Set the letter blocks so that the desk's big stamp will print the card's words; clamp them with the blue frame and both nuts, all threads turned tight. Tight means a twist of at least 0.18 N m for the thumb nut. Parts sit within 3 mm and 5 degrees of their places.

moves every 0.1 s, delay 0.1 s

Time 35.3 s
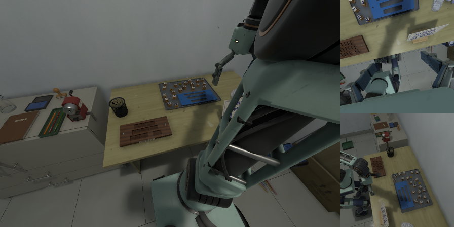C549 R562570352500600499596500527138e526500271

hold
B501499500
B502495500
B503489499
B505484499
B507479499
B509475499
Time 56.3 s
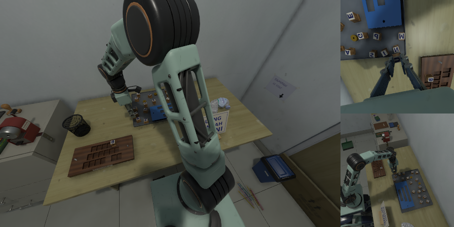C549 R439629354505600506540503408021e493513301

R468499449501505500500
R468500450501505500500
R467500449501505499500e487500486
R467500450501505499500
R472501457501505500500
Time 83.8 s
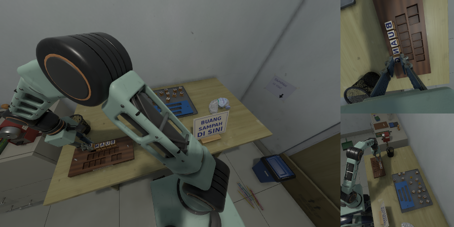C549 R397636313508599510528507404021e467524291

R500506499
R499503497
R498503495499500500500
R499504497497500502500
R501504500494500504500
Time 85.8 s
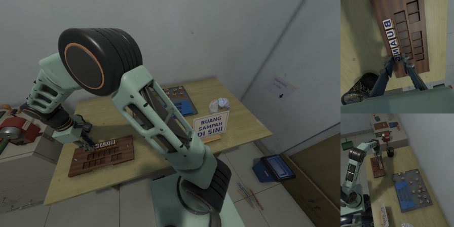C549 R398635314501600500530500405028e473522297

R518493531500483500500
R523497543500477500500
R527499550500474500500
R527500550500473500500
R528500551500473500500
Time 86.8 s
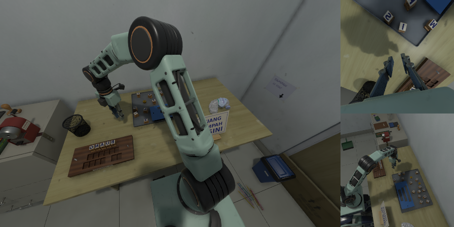C549 R426633363501600499594499466028e492526320

R527501549500474500500
R526502547501475500500
R520505536501480500500
R512507524501487500500
R506506511500494500500
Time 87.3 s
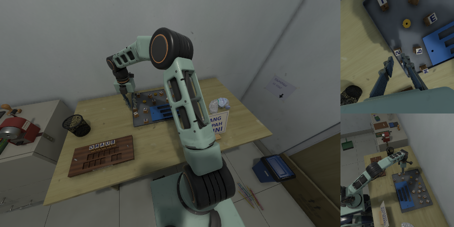C549 R437635385500600500600500504028e499533331

R502502503
hold
hold
R500500500
hold
R500503500500499500507
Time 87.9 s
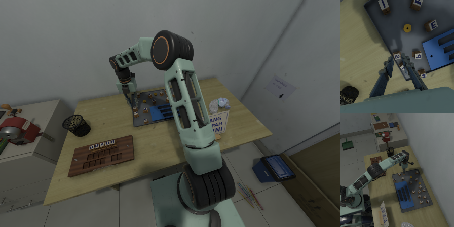C549 R438635385500600500600500505028e499533331

R500509500
R500514499
R500514499
R500511500
R500508500
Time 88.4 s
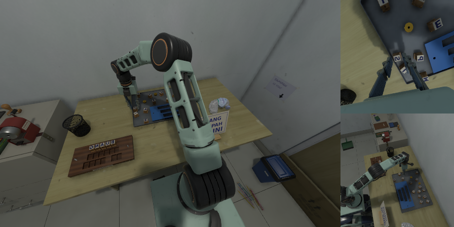C549 R438641385500600499600500506035e499535333

R500505500
hold
hold
hold
R500499500501500500465
hold
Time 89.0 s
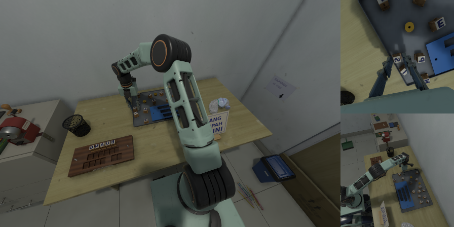C549 R438642385500600500600500506035e498536333

R500500500
hold
hold
hold
hold
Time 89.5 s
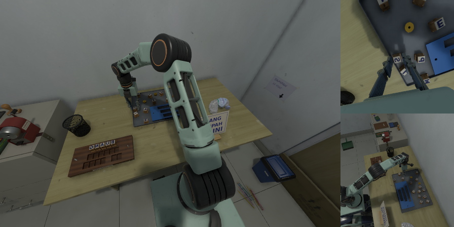C549 R438642385500600500600500506024e498535333

hold
hold
hold
R500496500
R500489500
R500482500
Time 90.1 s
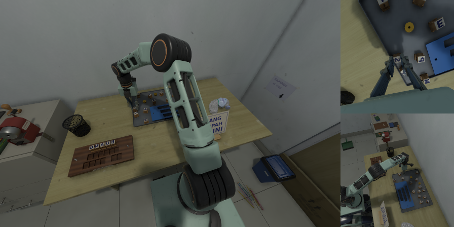C549 R438641385500600500600500506021e499535332

R500478500
R499477495500497499500
R498480485500490499500e506490492
R496486470500480499500
R495492455501469498500
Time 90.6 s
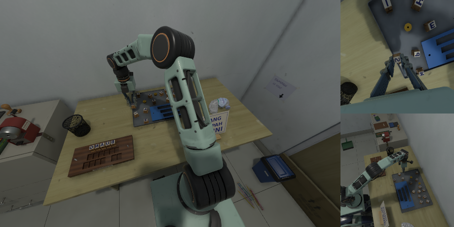C549 R437630381501600501599499517021e501528327

R493497445501462497500
R492499440501459497500
R492500439500458497500
R493500440500458496500e502488485
R492500441500459496500e500491488
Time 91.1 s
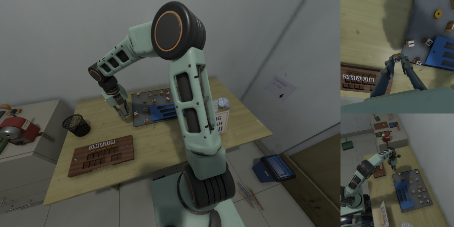C549 R433629350504600505562494578021e503518316

R492500440499459495500
R492500439499459495500
R493501441499460495500
R494501450499466496500
R495502464499475497500
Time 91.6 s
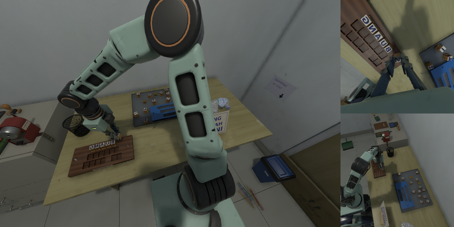C549 R429629318507599509490491599021e500515309

R497503480498486498500
R499502492
hold
R500499500500500500500
hold
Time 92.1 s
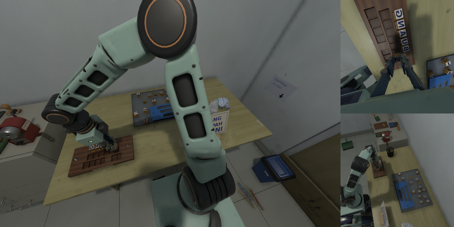C549 R428630311507599509472493596021e498515309

R499504501e498503505
R498511501e494506508
R498516500e492507507
R499515499e493506505
R500512499
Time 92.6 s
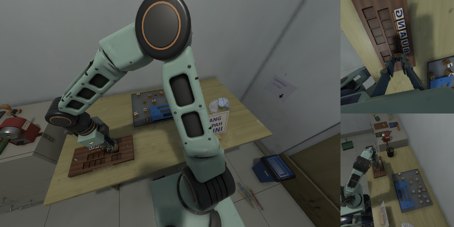C549 R427634311508599509472493596021e495518312

R501508500
R499505499
R498503497
R498504497499500501500
R499503499496500503500
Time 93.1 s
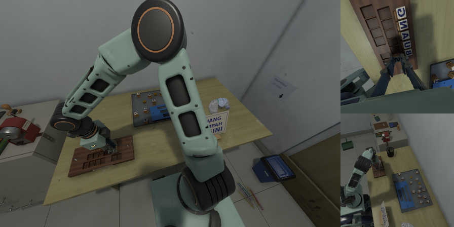C549 R427638310508599509472493596021e494519313

R500504501494500505500
R501505502493500505500
R501504502495500504500
R500504501
hold
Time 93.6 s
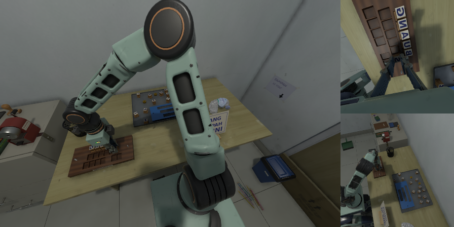C549 R427638311500600500472500596021e500520317

R499503500500500500500
hold
hold
R500503500500500500510
R500503500500500500507
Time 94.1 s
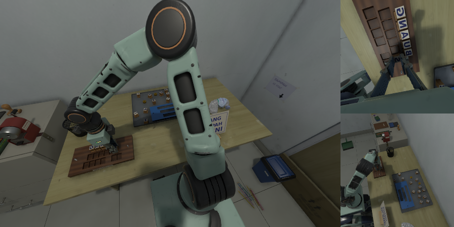C549 R427638311500600500472500596021e500520317

hold
hold
R499496500
R500489500
R504485505500499500500
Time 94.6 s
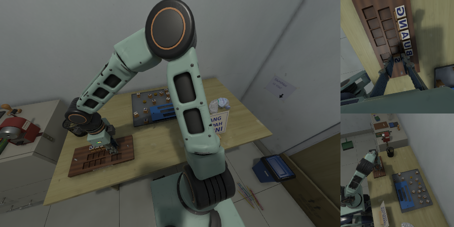C549 R427638311500600500472500596028e501519316

R510486512500498500500
R519490525500495500500
R530495537499491500500e532500508
R538498546499489500500e538503512
R540499550500488500500e538504511
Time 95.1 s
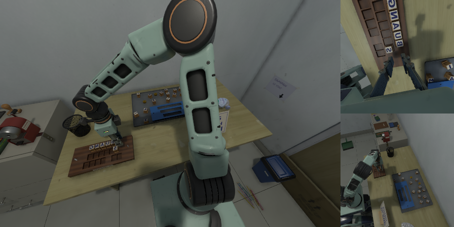C549 R438632324500600500463500593028e515517318

R540500549500488500500e536505510
R541500550500488499500e534508510
R541500550501488499500e533510510
R540500550501488499500
R540500550501489500500
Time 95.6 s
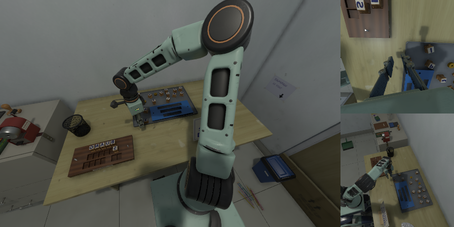C549 R460632350500600500443500582028e534522323

R540500551500488500500
R540500550501488499500
R540501550501488499500
R540500549501488500500e523520511
R540500550500488500500e521523512
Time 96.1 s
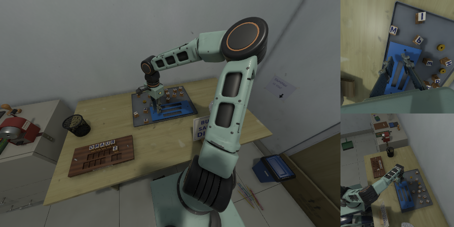C549 R482632377500600500426500568028e548532329

R540500551501488499500e516523512
R539500549501489499500e512522513
R540500549501489499500e510523513
R540500550501488500500
R539500550501488500500
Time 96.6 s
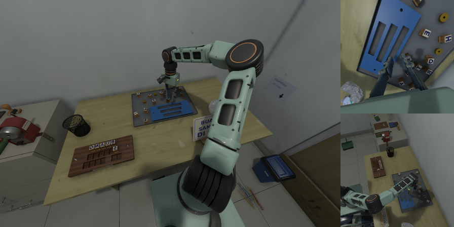C549 R504632404500600499414500550028e555545336

R539501549501488499500
R534504542501490499500
R523507530501493500500
R512506518501496499500
R504503508501498499500
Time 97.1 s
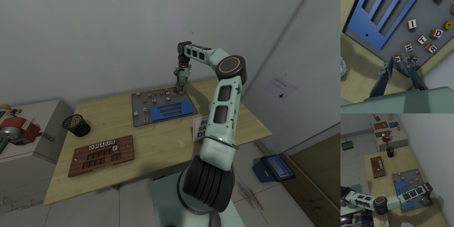C549 R521634425499600499406500535028e552557344

hold
hold
hold
R500500500
R500501500500500500507
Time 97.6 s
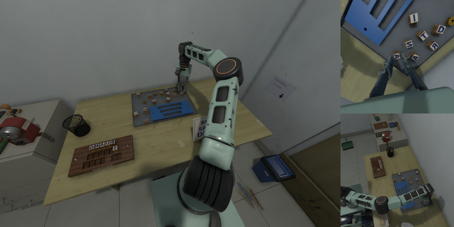C549 R522635426500600500406500534028e552557344

R500507500
R500513500
R500515500
R500513500
R500509499
